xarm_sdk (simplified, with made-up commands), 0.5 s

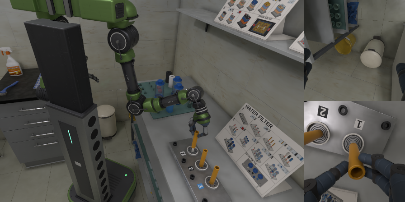R 90 -652 177, 2 5 -100, 45 89 5, 13, tips 0 -15 144, 12 15 146, -12 15 146. L 300 254 157, 41 -17 -90, -51 78 -37, 126, tips 0 75 145, 12 -74 147, -12 -74 147. Base. Camera -696 -703 883, 77 32 -56, 40 -91 4
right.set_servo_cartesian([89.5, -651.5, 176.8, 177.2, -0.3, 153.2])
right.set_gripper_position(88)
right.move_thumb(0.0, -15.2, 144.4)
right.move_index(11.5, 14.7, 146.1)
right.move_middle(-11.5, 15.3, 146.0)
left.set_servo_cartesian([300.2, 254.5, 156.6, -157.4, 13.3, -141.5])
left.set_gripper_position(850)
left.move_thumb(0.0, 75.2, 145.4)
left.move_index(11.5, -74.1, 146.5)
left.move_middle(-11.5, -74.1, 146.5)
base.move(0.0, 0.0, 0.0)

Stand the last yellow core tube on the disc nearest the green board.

right.set_servo_cartesian([89.5, -651.6, 154.4, 177.3, -0.3, 153.2])
right.set_gripper_position(0)
right.move_thumb(0.0, -4.3, 140.2)
right.move_index(11.5, 4.9, 142.3)
right.move_middle(-11.5, 6.6, 143.1)
left.set_servo_cartesian([300.3, 254.7, 156.4, -157.4, 13.3, -141.5])
